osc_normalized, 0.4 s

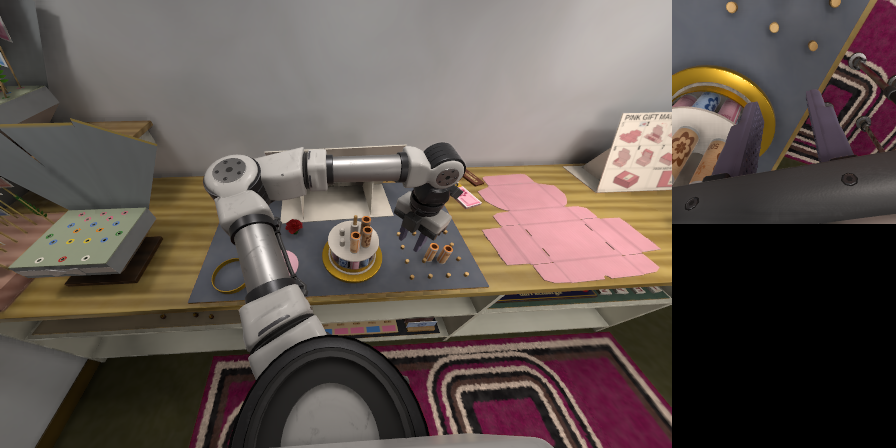R 590 -213 158, 0 0 -100, -80 -61 0, 36. Base. Head -3 48. Camera 249 -4 615, 67 -3 -74, -5 -100 0

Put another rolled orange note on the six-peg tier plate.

[0.168, -0.441, -0.230, 0.002, 0.003, -0.174, 0.34, 0.000, 0.000, 0.000, 0.000, 0.000]
